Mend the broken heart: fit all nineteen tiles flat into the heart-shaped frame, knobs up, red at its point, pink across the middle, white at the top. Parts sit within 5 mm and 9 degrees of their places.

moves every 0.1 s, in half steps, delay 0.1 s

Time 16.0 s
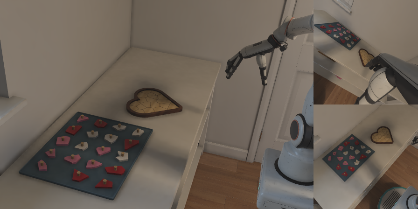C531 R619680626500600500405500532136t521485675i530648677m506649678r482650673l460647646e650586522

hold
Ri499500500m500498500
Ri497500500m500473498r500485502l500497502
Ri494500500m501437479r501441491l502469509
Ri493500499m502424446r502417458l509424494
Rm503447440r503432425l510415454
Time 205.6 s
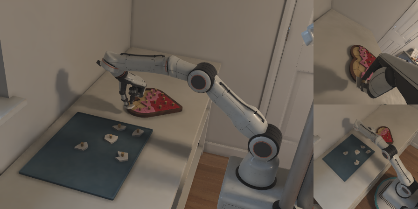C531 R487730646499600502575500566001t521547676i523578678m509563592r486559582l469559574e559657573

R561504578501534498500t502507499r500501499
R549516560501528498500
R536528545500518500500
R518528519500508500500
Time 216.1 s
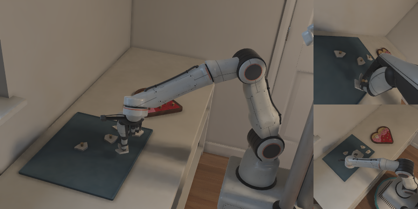C531 R484730556500600500481500598000t522550677i523581679m509563596r486558585l470557577e590627537

R505498517502500501500
R508498535503498503500
R512498561502498504500
R514496584502496504500
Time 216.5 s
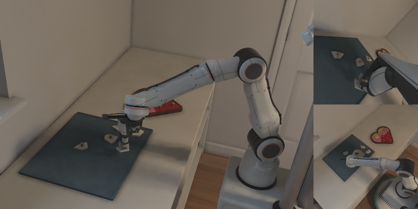C531 R485731561499600501480499598000t522550677i523581679m509563596r486558585l470557577e591626538

R517496599
R518498605503496503500t501506498i501494498
R518498605503496503500t501507498i501493498r500501499
R520496609505496504500t501508498m500500499l500500499
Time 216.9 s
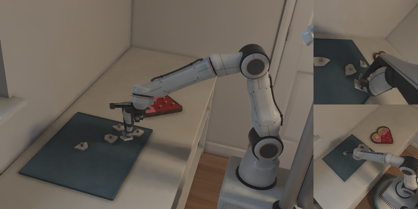C531 R488730583498600502477498597000t522550677i523581679m509563596r486558585l470557577e595624543

R518496608505496504500i501492497m500500498r500501498l500501498
R518496608505496504500m500500497r500501497
R518498605505498504500m500500497l501501498
R518496608505498504500i501493498
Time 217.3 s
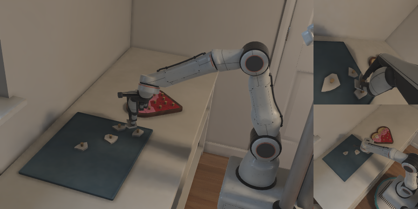C531 R491730606496600503474496596000t522550677i523580679m509563593r486560583l469558575e598624549

R520496609505496504500
R518496608505496504500
R517496606505496504500
R517498606505496504500
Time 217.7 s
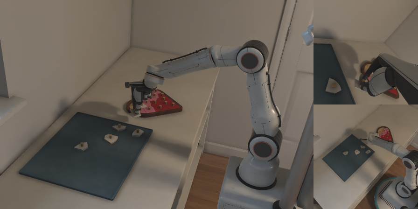C531 R494730630494600504471494596000t522550677i523581679m509563592r486560582l470559574e597625555

R518498608505496504500
R517496606505498504500
R517496609506498502500
R517496606506496502500
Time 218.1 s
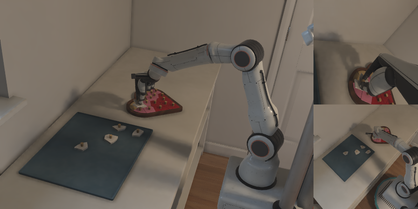C531 R497730651492600505469493595000t522550677i523581679m509563592r486560582l470559574e595627563

R517498603505496504500
R516500598505496504500
R514512581
R512522558
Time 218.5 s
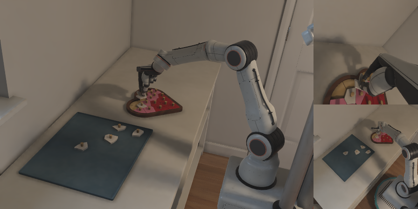C531 R501731676491599507465490593000t522550677i523581679m509563592r486560582l470559574e592632573

R506528531504500501500
R501524508
R500514497
R500502497502500501500t500506498i501494498
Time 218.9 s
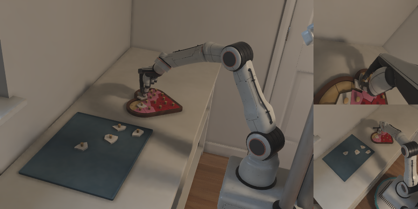C531 R502737682490599508465489593000t522550677i523581679m509563592r486560582l470559574e590635579

Ri501495498m500500502r500500501l500499502
Rm500500503r500499502
R501498498r500499503l501499503
Rt501505499m500499502
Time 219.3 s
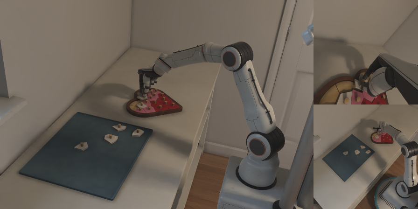C531 R502737682490599508465489593000t521550677i523581679m509563595r486559584l469558576e590635579

hold
hold
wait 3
R501498496
hold
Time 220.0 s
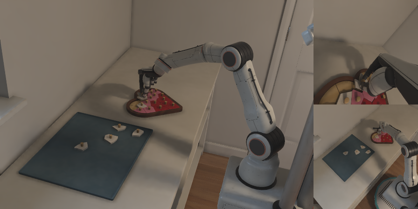C531 R502737681490599508465489593000t522550677i523581678m509562596r486559585l470557577e590635579

hold
hold
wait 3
R503500497502502504500
R504502495502504507500
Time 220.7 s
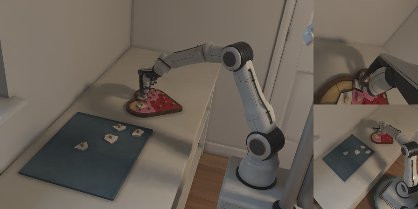C531 R502737681490599508465489593000t522550677i523581678m509562596r486559585l470557577e590635579

R504506495
R503508497
R504506495
R506500492
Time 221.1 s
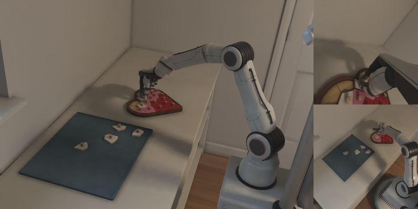C531 R502738681487599509467487593000t522550677i523581678m509562596r486559585l470557577e590635578

R504500495497502497500
R499502502493500492500
R496506505490500490500
R496504502490500490500
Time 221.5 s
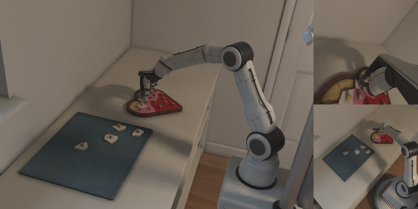C531 R502739680490599507467490594000t522550677i523581678m509562596r486559585l470557577e589635579

R497502500492500494500
R499502502494500495500
R499500502
hold
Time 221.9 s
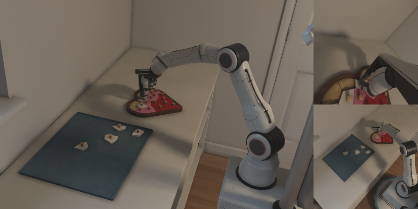C531 R502740680495600501467497594000t522550677i523581678m509562596r486559585l470557577e587638582

R501498498
hold
Rt501504499i500496499
R501496498t500501500i500499500
R501494498t500499500i500501500
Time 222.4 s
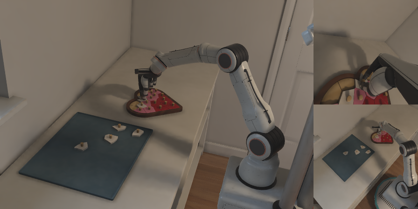C531 R501741681496600500467498594000t522550677i523581679m509562596r486559585l470557577e586638582

Rt500498500i500501500
R500494500t500498500i500502500
R500482500t500498500i500503500
R499466494t500498500i499504500m500500501r500500501l500500501
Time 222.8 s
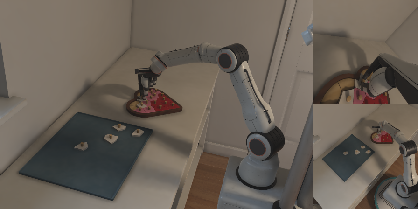C531 R501740681496600501467498594003t521548677i523583679m509562596r486559585l470557577e587638582

R490446477500496500500t500499500i499502500m500500503r500500503l500499502
R477438455500490497500m500498505r500498504l500500504
R461452430500486497500m499498505r500498505l500500502
R451480411500484500500m499500503r500499504l500500502
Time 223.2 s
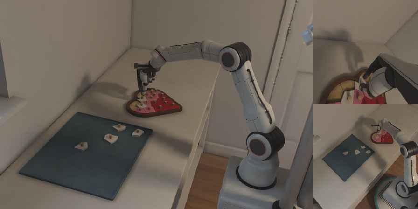C531 R499730676497600501464498593005t521547677i522586679m510561599r486558588l469556580e588635578

R446496402500482500500i500500499m500501503r500500503l500500502
R446498402498480499500r500500502
R446498405498480499500t500501500m500501503l501500502
R446498402498480499500l501499501
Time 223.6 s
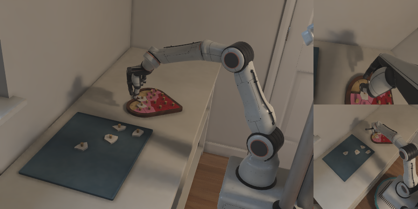C531 R487727656498600501452498587005t521547677i522585678m509561604r486557593l469557583e588632570

R447498403500482500500l501499501
R446498402499482502500l500499501
R446500402497480500500
R444498403498480499500
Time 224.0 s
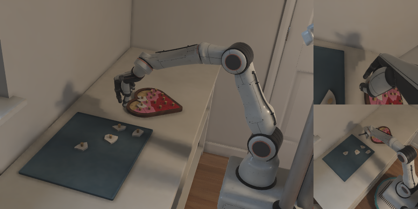C531 R475727634498600501440498580005t521547677i522586678m509562605r486557593l470556584e586631563

R446498405498480499500
R449498404497482500500
R446500402497482500500
R446498405499480502500
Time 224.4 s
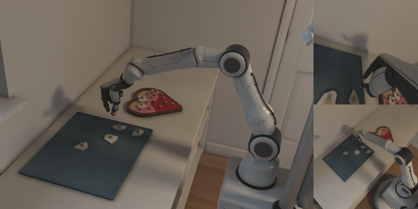C531 R463727613499600500428499570005t521547677i522586678m509562605r486557593l469555584e583631558

R446498405499480502500
R446498405499480502500
R446498405498482499500
R449500407497482500500
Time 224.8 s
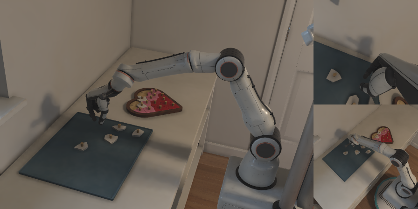C531 R451727591500600501419499558005t521547677i522586678m509562605r486557593l469555584e577634553

R453504415499482502500
R461510430499486502500
R477516456499492502500
R491518482499496502500
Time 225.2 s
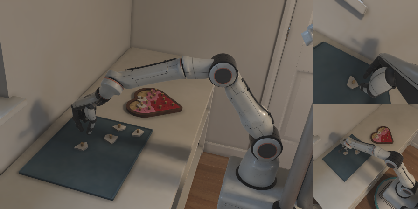C531 R440729573501600501412500548005t521547677i522586678m509562605r486557593l469555584e571638549

R500512497
R502502501
hold
hold
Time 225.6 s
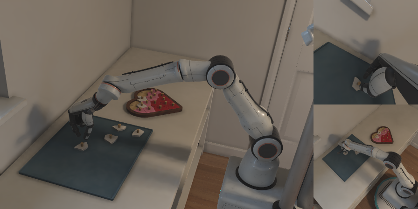C531 R439732570500600500411500546005t521547677i522586678m509562605r486557593l469555584e569639548

hold
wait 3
R503498503
hold
hold
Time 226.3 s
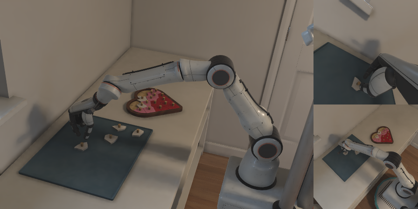C531 R439732570500600500411500546005t521547677i522586678m509562605r486557593l469555584e570639548

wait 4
R503512500
R504526498499500502500
R504536498
R503534500
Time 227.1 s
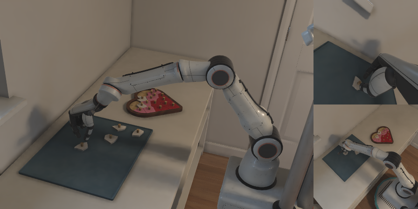C531 R439735570500600500411500546005t521547677i522586678m509562605r486557593l469555584e569639548

R503530500
R503524500
R502510501
hold
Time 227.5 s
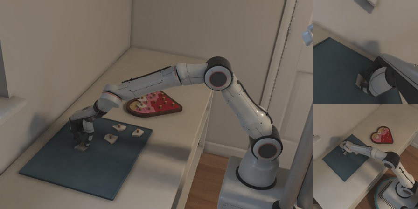C531 R439742570500600499411500546005t521547677i522586678m509562605r486557593l469555584e567641549

Rt500504500i500499501
Rt500506500i500497501
Rt500506499i500496500
Ri501494500
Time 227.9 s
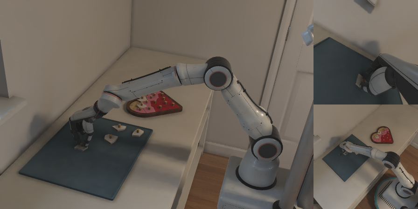C531 R439742570499600500411500546001t521551677i522584679m509562605r486557593l469555584e567641549

Ri500497499
Rt500507498i501494498m500500498r500501499l501500499
R503500500t501509498i501493497m500499495r500500496l501501496
R503492500r500500496
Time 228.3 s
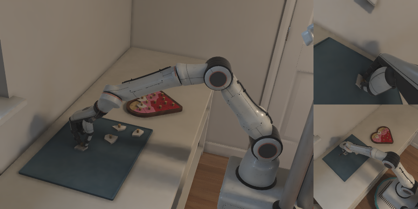C531 R439742570499600500411500546000t521552677i522582678m509562604r486557593l470555584e567641549

R503480500t501507498m500500495r500500496l501501496
R502460501t501505499i501495499m500500495r500500496l500501497
R502448501i501496499r499501496l500501497
R502454501t500505499m500501497
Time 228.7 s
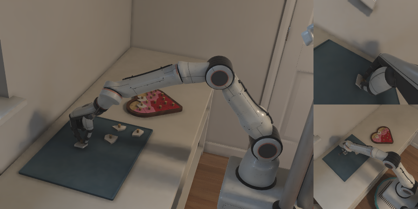C531 R439738570499600500411500546000t521552677i522583678m509562598r486557588l470557579e569640548

R503466500m500501499r499502499
R503480500
hold
R502500501
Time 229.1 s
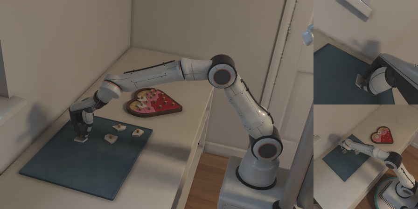C531 R439730570499600500411500546000t521552677i523583678m509563596r486559585l469558577e571638548

hold
R503498503
R510498513499496502500
R519498528500490503500
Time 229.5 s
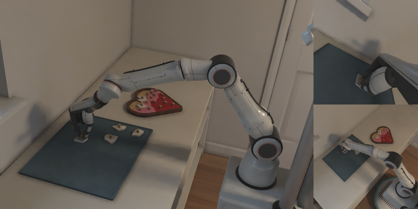C531 R439730570499600499411500546000t521552677i523583679m509563596r486559585l469558577e570638548

R532496552500482503500
R546496571499474504500
R548496577499472504500t501505498i500495498
R546496576499474504500t501506498i500494498m500500499
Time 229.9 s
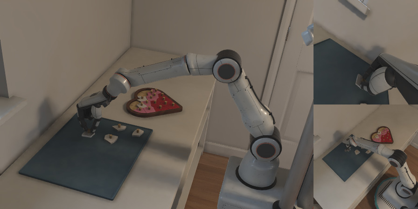C531 R447730582497600500405498532000t521552677i523583678m509563596r486559585l469558577e576635553

R545496572499474504500t502507498i501493498m500500498r500501498l501500499
R543498571500474503500m500500497r500501497l500500498
R545498572500476503500m500500497l500501498
R549498579500472503500t501507498r500501498l500501498
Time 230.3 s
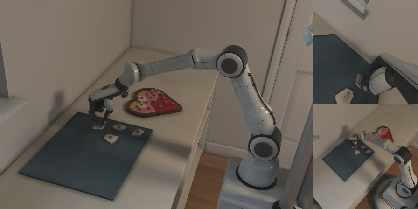C531 R456730598495600499401495512000t522552677i523582678m509563594r486559583l469558576e581633560

R551498583502470504500m500500498
R555498588502468504500
R556498589500466503500
R558500593500466503500
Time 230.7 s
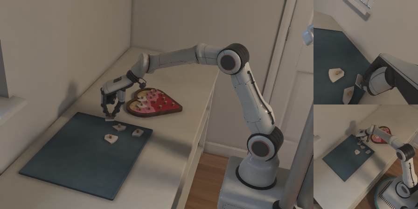C531 R467730616492600499401492489000t522552677i523583678m509563592r486560582l469559574e584634569

R558500593503466503500
R558500591503466503500
R558500591503466503500
R556502589503468503500
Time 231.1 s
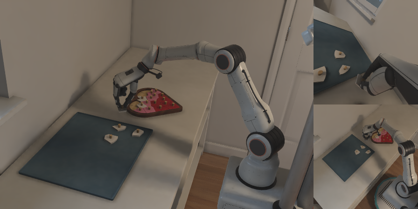C531 R479730637489599499407489464000t522552677i523583678m509563592r486560582l469559574e584640582

R554504585502470501500
R548514575503472500500
R537526556504478498500
R522530530503488497500
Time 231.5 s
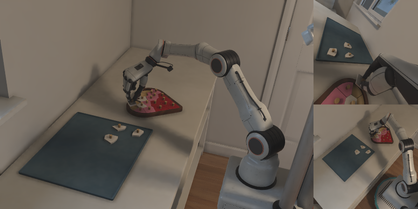C531 R489732654486599498418488444000t522552677i523583678m509563592r486560582l469559574e583651596

R508528509
R501518498r500500499
R501506496t500505499i500496499m500500501r500500501l501499501
Rm500500503r500499502l501499502
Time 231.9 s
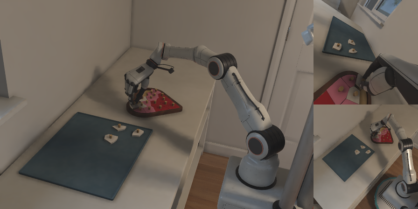C531 R491737657487599498420489442000t522552677i523583678m509563592r486560582l469559574e582656600

Rr500499503
Rm500499503l501499502
hold
hold
hold
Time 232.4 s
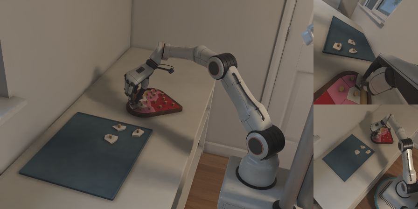C531 R491737657488599499419489442000t522552677i522583679m510562595r486559585l470557577e582656600

hold
hold
R501498496
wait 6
R502498507496498505500
R503498513494496508500
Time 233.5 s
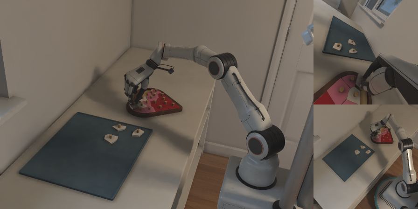C531 R491737657488599499419489442000t522552677i522583679m510562596r486559585l470557577e582655600

R504500511493498505500
R500502503
R500506497
R501508496
